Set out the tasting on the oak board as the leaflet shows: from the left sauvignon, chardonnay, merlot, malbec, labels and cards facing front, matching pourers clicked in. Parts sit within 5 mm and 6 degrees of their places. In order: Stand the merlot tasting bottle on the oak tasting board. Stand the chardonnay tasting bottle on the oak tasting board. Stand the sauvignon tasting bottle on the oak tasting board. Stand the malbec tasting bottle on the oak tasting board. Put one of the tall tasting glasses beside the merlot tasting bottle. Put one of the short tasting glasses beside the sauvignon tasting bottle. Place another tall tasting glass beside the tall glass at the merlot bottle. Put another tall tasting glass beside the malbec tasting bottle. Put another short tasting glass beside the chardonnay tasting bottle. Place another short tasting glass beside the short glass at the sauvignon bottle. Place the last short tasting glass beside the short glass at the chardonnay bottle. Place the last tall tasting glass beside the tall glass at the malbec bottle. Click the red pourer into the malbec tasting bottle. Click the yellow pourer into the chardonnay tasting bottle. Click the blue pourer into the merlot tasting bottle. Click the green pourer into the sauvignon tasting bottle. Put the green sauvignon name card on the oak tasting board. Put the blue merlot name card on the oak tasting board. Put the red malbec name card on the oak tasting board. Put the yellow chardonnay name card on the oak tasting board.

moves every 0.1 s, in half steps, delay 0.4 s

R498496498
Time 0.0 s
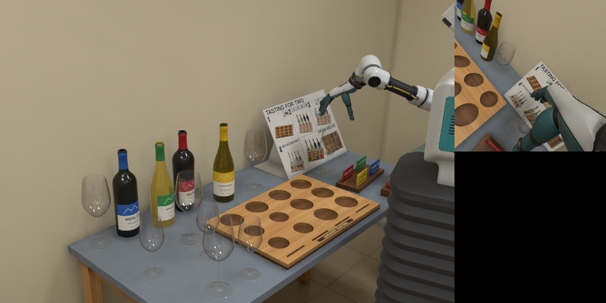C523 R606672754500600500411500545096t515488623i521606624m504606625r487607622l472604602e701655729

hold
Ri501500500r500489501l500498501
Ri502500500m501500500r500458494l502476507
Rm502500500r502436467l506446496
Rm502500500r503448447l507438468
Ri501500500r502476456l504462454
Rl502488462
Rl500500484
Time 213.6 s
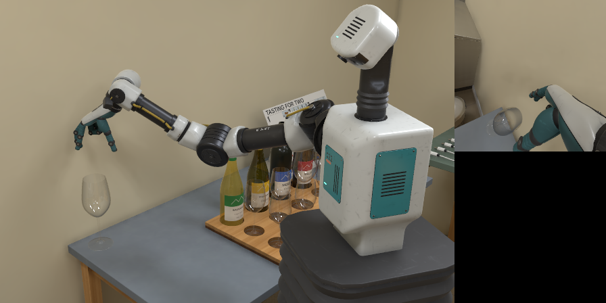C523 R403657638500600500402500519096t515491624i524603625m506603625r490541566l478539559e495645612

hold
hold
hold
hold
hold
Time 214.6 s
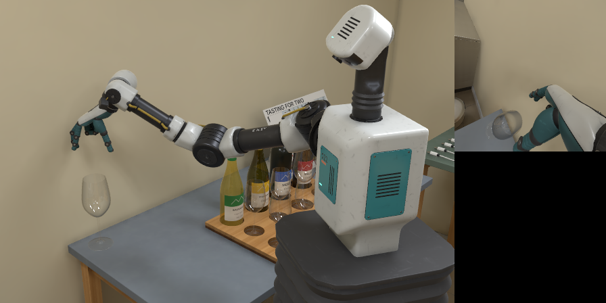C523 R401657637500600500402500519096t515491624i524603625m506603625r490541566l478539559e493645611

R496554504
R500566502
R502562502
R502546500
R502528498
R504510496
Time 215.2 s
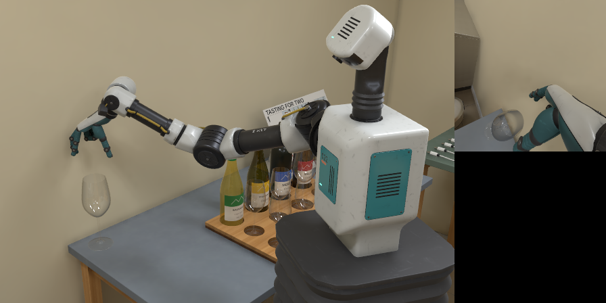C523 R399664639500600500402500519096t515491624i524603625m506603625r490541566l478539559e493647611

R504502498
hold
hold
hold
R504502498
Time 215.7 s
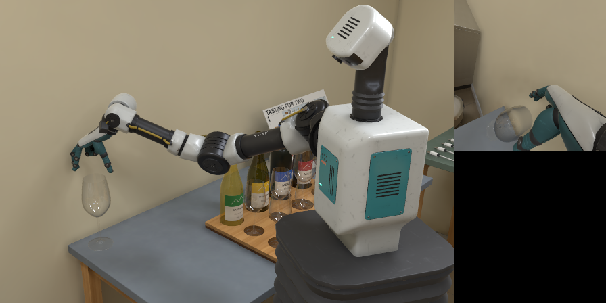C523 R399676639500600500402500519096t515491624i524603625m506603625r490541566l478539559e496651611

R504512498
R504528498
R504540498
R504540498
R502532498
R502520498
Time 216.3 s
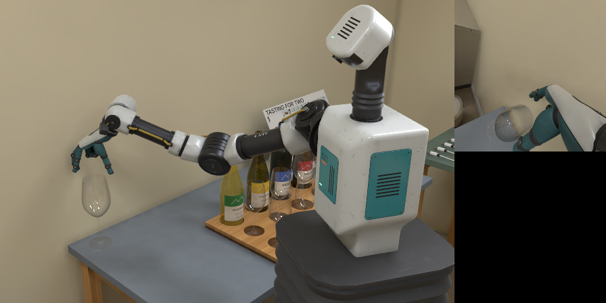C523 R399677639500600500402500519096t515491624i524603625m506603625r490541566l478539559e496652611

R504514498
hold
hold
hold
hold
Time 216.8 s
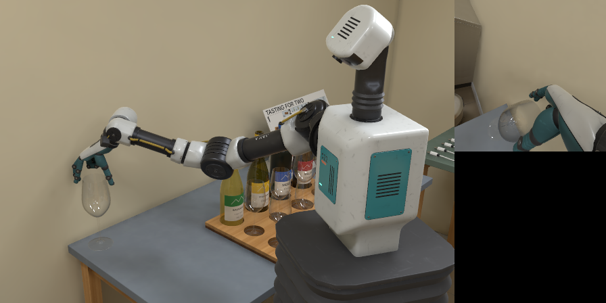C523 R399687639500600500402500519096t515491624i524603625m506603625r490541566l478539559e498655611

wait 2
Rt500505500i500496500m500495500
hold
Rt500505500i500496500m500495500
Rt500505500i500496500m500495500
Rt500505500i500495500m500495500
Rt500505500m500495500
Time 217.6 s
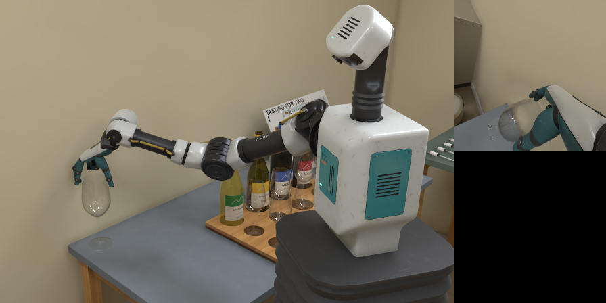C523 R399688639500600500402500519091t515494624i524600626m506601625r490541566l478539559e498655611

Rt500505500i500496500m500495500
Rt500505500i500496500m500495500
Rt500505500i500496500m500495500
Rt500501500i500496500m500495500
Ri500496500m501500500
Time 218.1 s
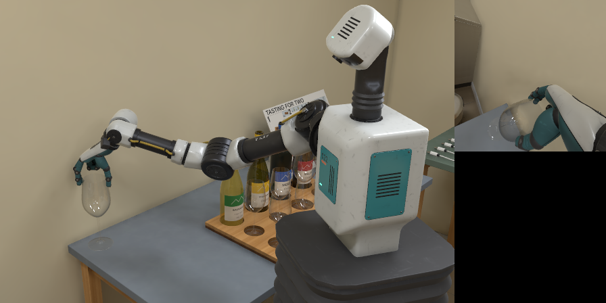C523 R399688639500600500402500519076t515502624i524594626m506593625r490541566l478539559e498655611

Rt500507500i500498500m500498499
Rt501520499i499494500m500493499r500500498l501500498
Rt501531497i499488500m500487498r500500497
Rt502531497i499486500m500485498l501500497
Rt502531496i499483500m500483498r500500497
Rr500500497l500500498
R502490496l500500498
R505482494t502532496r500500497l500500498
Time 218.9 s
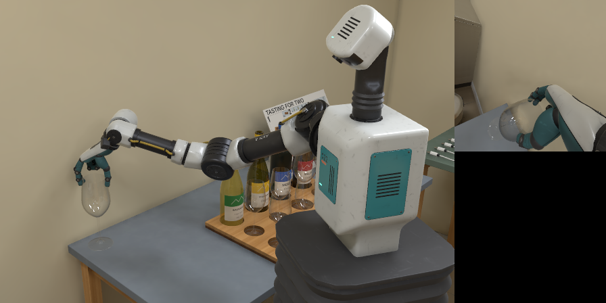C523 R399688639500600500402500519068t515506624i524589625m506589625r490541564l479539558e498655611

R505468490500502500500
R507452487500504500500r500501497l500501498
R508432477500506500500
R510416467500506500500
R510404459500508500500i498485499r499501498l500501499
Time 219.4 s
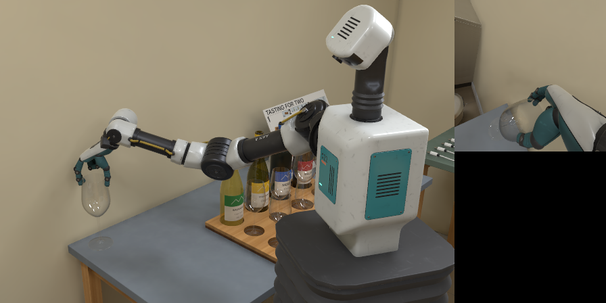C523 R399687639500600500402500519067t515506624i524589626m506588625r490540560l479539554e498655611

R511398453500510500500
R511394451500512500500
R511394451500512500500
R511394451500510500500
R511394449500510500500
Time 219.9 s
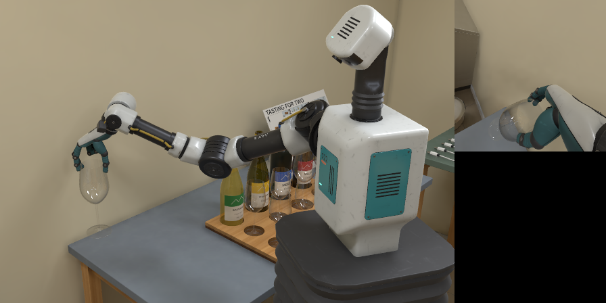C523 R400670633500600500403500524067t515506625i524588626m506588625r490541557l478541552e496653610

R511394449500512500500
R512396447500512500500
R514396447500512498500
R514396447500512498500
R511396449500510500500
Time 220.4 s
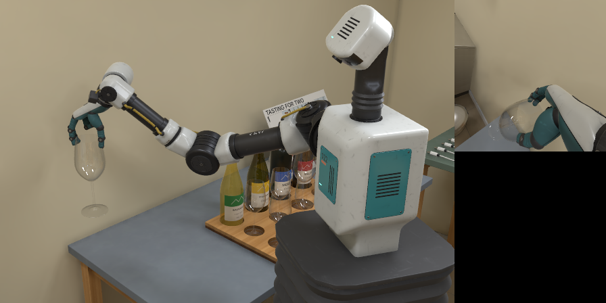C523 R402645621500600500406500534067t515506625i524588626m506588625r490542556l478541551e487645600

R511402451500510500500
R511414457500510500500
R510428465502508500500
R509450475502506500500
R508466485
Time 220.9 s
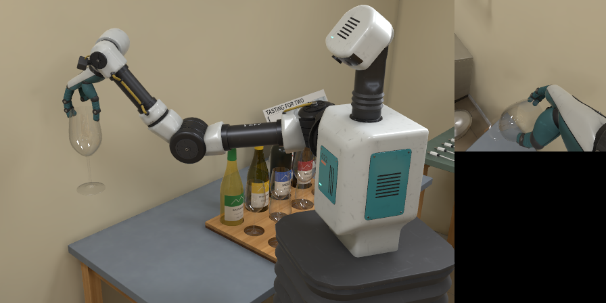C523 R404619608500600500410500543067t515506625i524588626m506588625r490542556l478541551e478629584

R505482492
hold
hold
hold
hold
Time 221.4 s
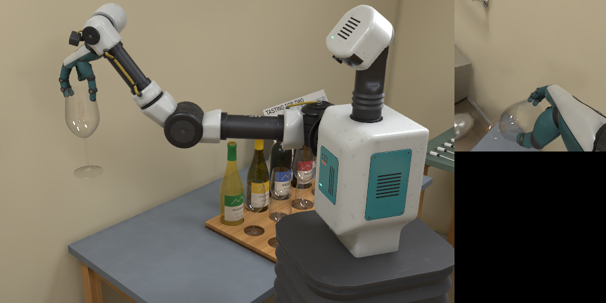C523 R406604600500600500413500549067t515506625i524588626m506588625r490542556l478541551e477616575

hold
hold
B498500495
B495499487
B491498478
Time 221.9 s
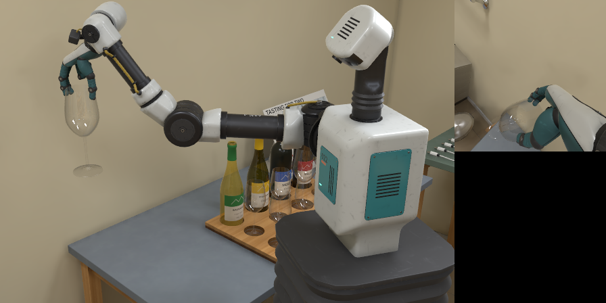C523 R406604600500600500413500549067t515506625i524588626m506588625r490542556l478541551e476615575

B487498469
B483498461
B480498453
B477498445
B475497439
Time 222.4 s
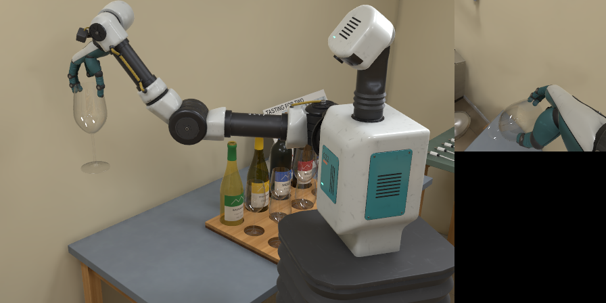C523 R412604609501600500415500553067t515506625i524588626m506588625r490542556l478541551e480615579

B473497434
B470497429
B468497425
B467497421
B467497421
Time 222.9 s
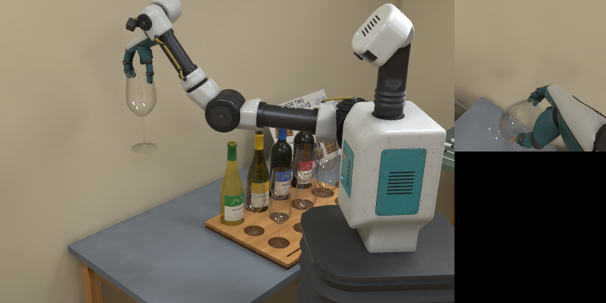C523 R443604644500600500428500569067t515506625i524588626m506588625r490542556l478541551e502615600

B467497420
B466497419
B467497422
B468497423
Rt503532495r500501499l500501499 B470497426
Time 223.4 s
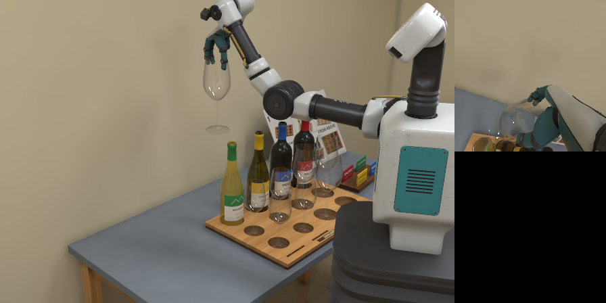C523 R500604683500600500451500587067t515506625i524588626m506588625r490542556l478541551e542615623

B471497431
B473497437
B476498443
B480498450
B483498457
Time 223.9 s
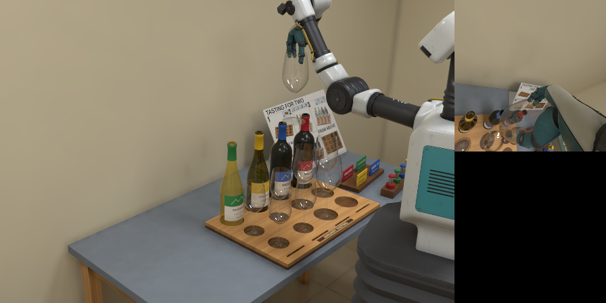C523 R564604704500600500479500598067t515506624i524588626m506588625r490542556l478542551e588615634

B486498466
B489499475
B493499485
B497499493
hold
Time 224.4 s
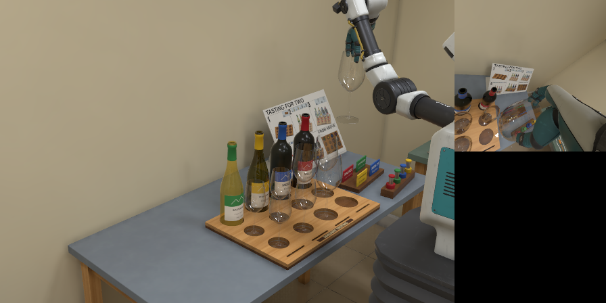C523 R609604706500600500498500600067t516506624i524589625m506588625r490543555l478542551e621615633

hold
hold
hold
hold
Rt501531496
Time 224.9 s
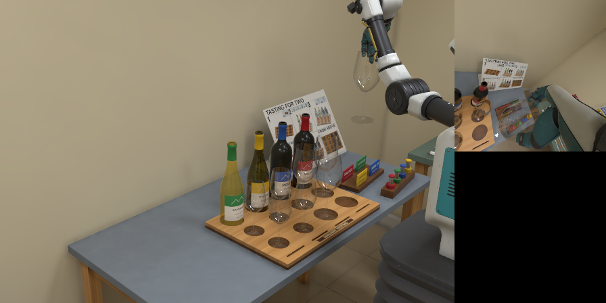C523 R618604706500600500502500600067t516506624i524589625m506588625r490543555l478542551e630615632

hold
hold
hold
hold
R501502494
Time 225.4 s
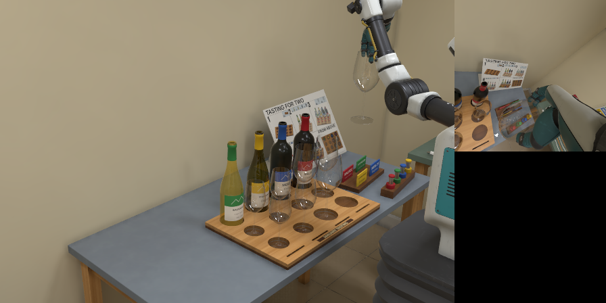C523 R619604706500600500502500600067t516506624i524589625m506588625r490543555l478542551e630615632

R499514494
R496534496
R494550495
R492570495
R490584495500498500500
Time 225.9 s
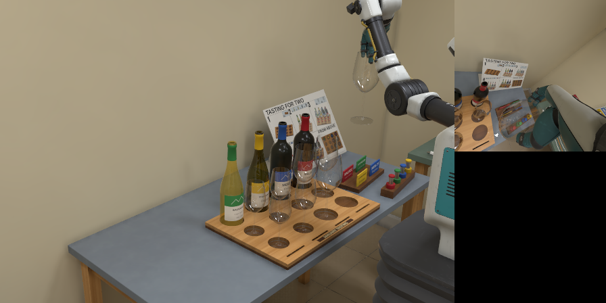C523 R618605706500600500502500600067t516506624i524589625m506588625r490543555l478542551e630616632

R491594493
R491598493
R491600493
R491600493
R489600493500498500500t500531495i500485499
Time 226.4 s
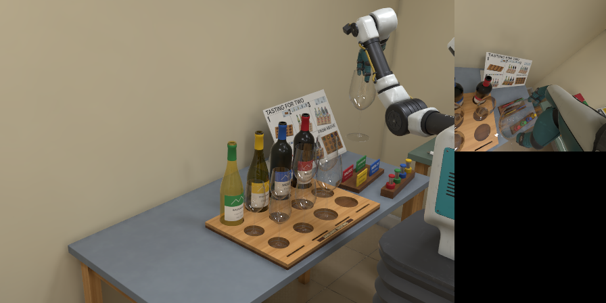C523 R616622705500600500501500600067t516506624i524589625m506588625r490543555l478542551e632630631

R489600493
R489598493
R491592493
R493578493
R494562495
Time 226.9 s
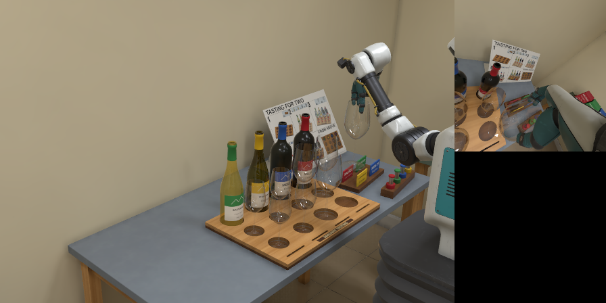C523 R614649705501600500500500600067t515506624i524589625m506588625r490543555l478542551e638651626

R496540496500498500500t503531496i498485500
R496524496
hold
hold
hold
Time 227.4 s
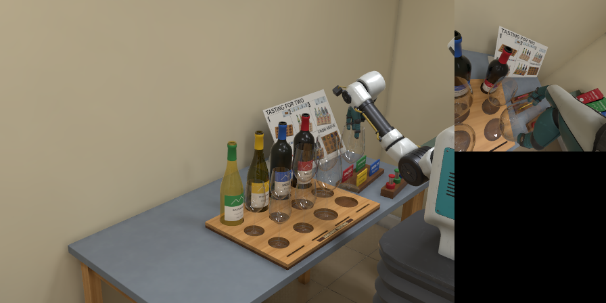C523 R612670704500600500500500600067t514506624i525588625m506588625r490543555l478542551e643664620

hold
hold
R500500496
R500508496t504532496
R498522498
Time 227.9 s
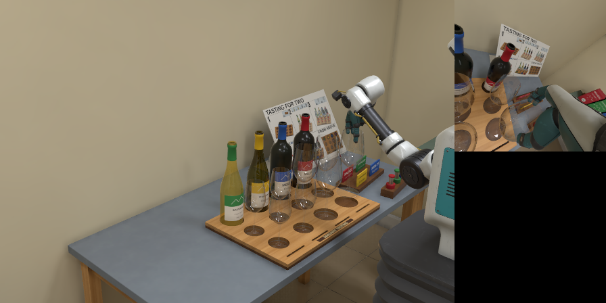C523 R611673704500600500499500600067t514506624i524588626m506588625r490543555l478542551e643666619

R496530498
R498530498
R500528496
R500524496
R498520496
R498514496
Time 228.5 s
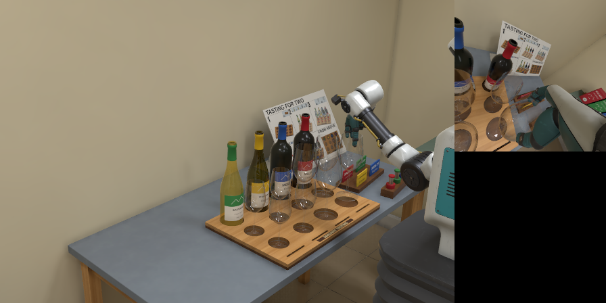C523 R611677704500600500499500600067t516506624i524589626m506588625r490543555l478542551e644668617

R500510496
Rt501531495
R500498498
hold
hold
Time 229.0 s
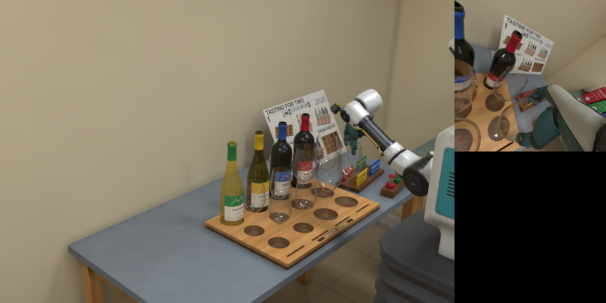C523 R611684704500600500499500600067t516506624i524589626m506588625r490543555l478542551e645670615

hold
Rt500516499i499492500m500492499
Rt501500500i500499500m500499500
Rt500498500i500502500m500502500
Rt500497500i500505500m500504500
Rt500489500i500511500m500511500r500499502l500499501
Rt500487499m500513500r500498506l501497503
Rt500491500i500505500m500507500r500499505l501498506
R500496496t499499500r500499503l501499504
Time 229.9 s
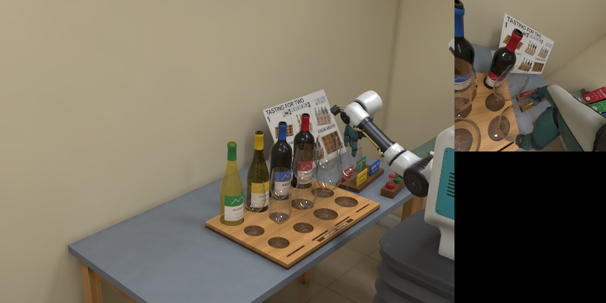C523 R611685704500600500499500600072t516503624i524590626m506590625r490543555l478542551e645671615

R500490496r500499505l500500502
R500482496r500499505l500500502
R500464498t500501500
R502444496500498500500
R507434493502492500500l500500502
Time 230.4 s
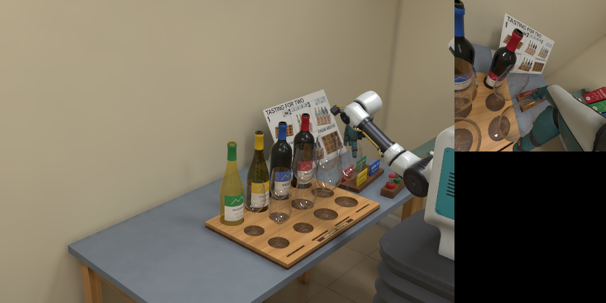C523 R611685704500600500499500600093t515492624i524600626m506601625r490541561l478540556e646671615

R515440490500482500500
R526452487500474500500l501500501
R532462485500466500500l501500501
R534474483500464500500
R534480481500462500500l500499501
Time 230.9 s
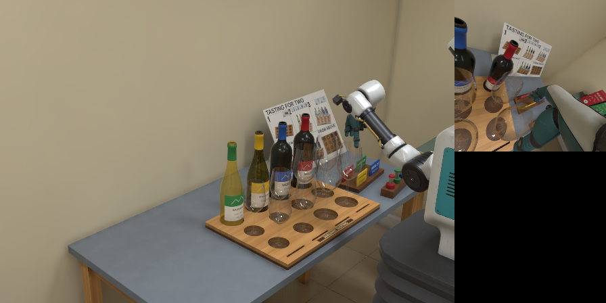C523 R612675703500600500496500600091t515494624i524600626m506600625r490540566l478540558e645668618

R532486481500462500500
R532488481500462500500
R532490481500462500500
R534492481500460502500
R534494481498460502500
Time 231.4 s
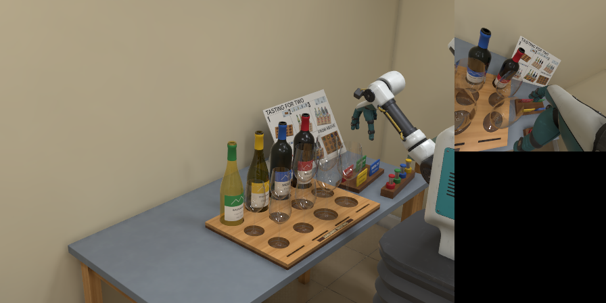C523 R620668700501600501466500594091t515494624i524600626m506600625r490540566l478539560e659667622

R534494481498462500500
R532496483500462500500
R532496483500462502500
R532496483500462502500
R534496483500462502500
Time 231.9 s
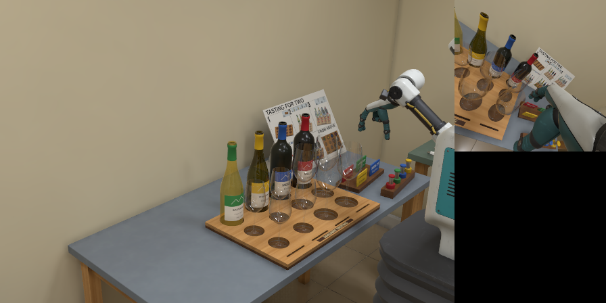C523 R628667696501600500436500577091t515494624i524600626m506600625r490540566l478539560e683662624

R534496483500462502500
R534496483500462500500
R532496483500462500500
R532496483498462500500
R532496483498462500500
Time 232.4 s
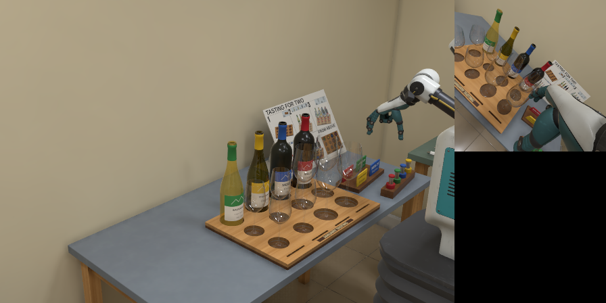C523 R637667692500600501414500551091t515494624i524600626m506600625r490540566l478539560e704649623

R534496483500462500500
R534496483500462500500
R532496481500462502500
R532496481500462502500
R534496481500462500500
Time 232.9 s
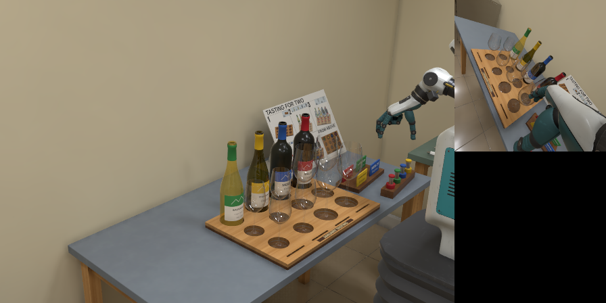C523 R645667688501600500402500520091t515494624i524600626m506600625r490540566l478539560e715634622

R530496483498464498500
R526498485498470498500
R519498488500476500500
R515496492500484500500
R507496493500492500500
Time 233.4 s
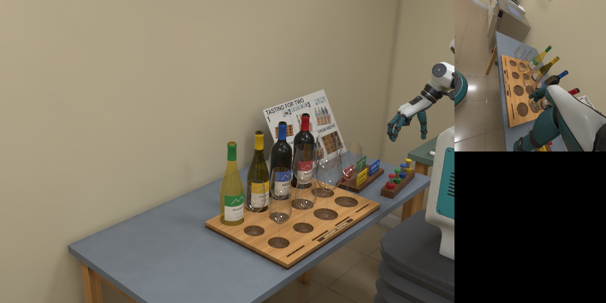C523 R654666684499600501401499486091t515494624i524600626m506600625r490540566l478539560e717627622

hold
R500498496500498498500
hold
hold
hold
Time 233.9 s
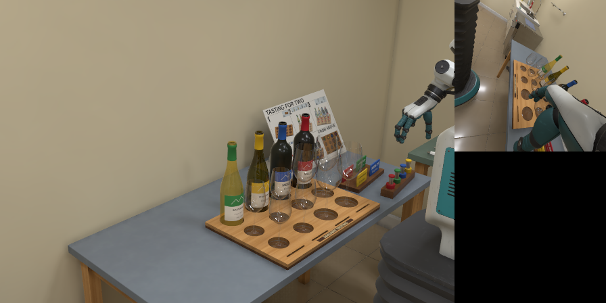C523 R658667683499600500404499471091t515494624i524600626m506600625r490540566l478539560e716629623

B505494501
B514484502
B523473503
B531464504
B536458504
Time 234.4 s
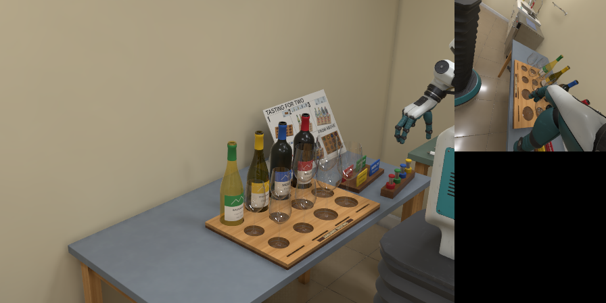C523 R658666683500600500405500470091t515494624i524600626m506600625r490540566l478539560e715630623

B538455504
B537457505
B532463504
B526471503
B518480503
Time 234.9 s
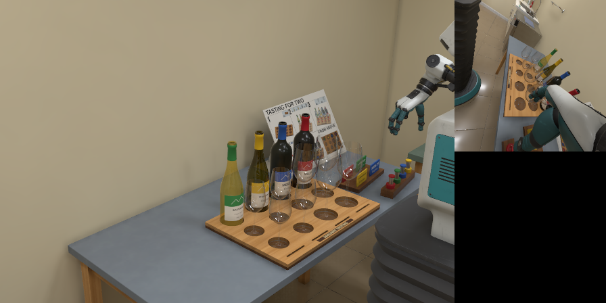C523 R658667707500600500405500469091t515494624i524600626m506600625r490540566l478539560e715631644

B508491501
hold
hold
hold
hold
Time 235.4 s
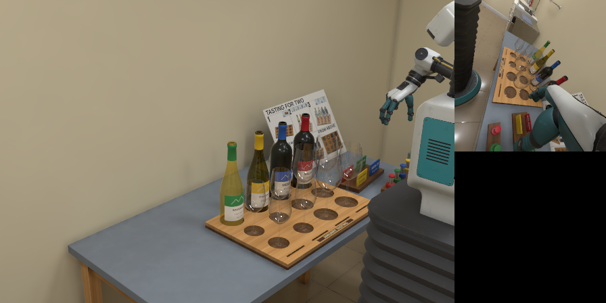C523 R656667729500600500405500468091t515494624i524600626m506600625r490540566l478539560e717629669

hold
hold
hold
hold
hold
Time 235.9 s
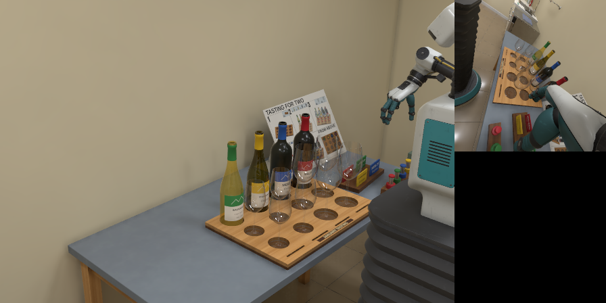C523 R657666728500600500405500468091t515494624i524600626m506600625r490540566l478539560e716630670

hold
R500506498t500506500i499496500m500495500
R502518500t500513500i499489500m500488500
R502536500t500512500m500488500
R502554498t500512500i500491499m500488500
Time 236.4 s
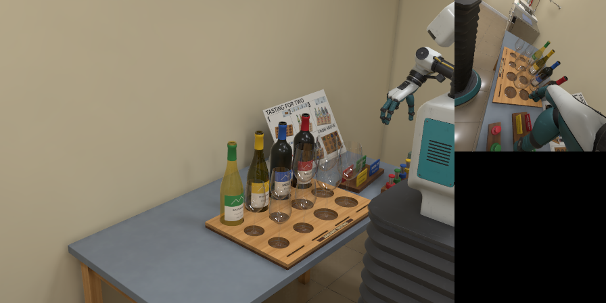C523 R657666728500600500405500468091t515494624i524600626m506600625r490540566l478539560e716630670

R502574498t500506500i500490500m500494500
R500590498t500506500i500496500m500495500
R500596498i500495500m500496500
R500600498t500509499i500497499m500495499l501500499
R500600498t500501500i500498500m500498500l501500500
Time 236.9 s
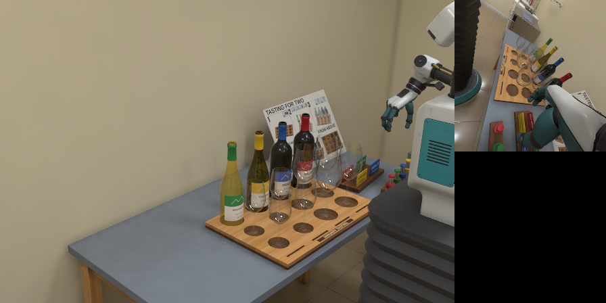C523 R658676729500600500405500468063t515508624i523587625m506586625r490540566l478539560e716632669

R498596498t500511499i500495500m500494499r500500499l501500499
R498582498t500497500i501500500m500501500r500500501l500500501
R498568496l500501500
R498544496r500500501l500500501
R498526496i500501500
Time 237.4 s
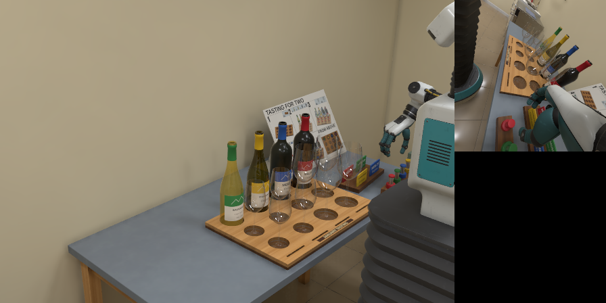C523 R658701729500600500405500468050t515516624i523580625m506580625r490540566l479539559e712647667

R500508498
hold
Rl500500499
hold
hold
